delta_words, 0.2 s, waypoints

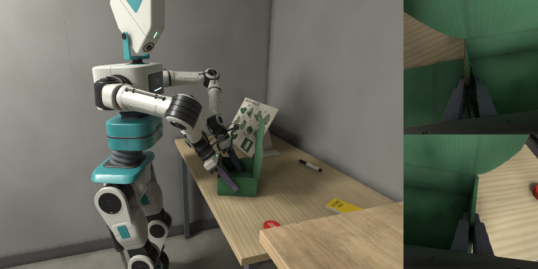R 125 522 965, 62 78 -9, -14 0 -99, 8. L 173 542 1197, 46 88 -6, -13 0 -99, 20. Base. Camera 1342, -1 29 96, 100 2 0

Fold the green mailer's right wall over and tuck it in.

R down 7 tipleft 1 close 8 L up 2 near 1 tipaway 0 B500500501
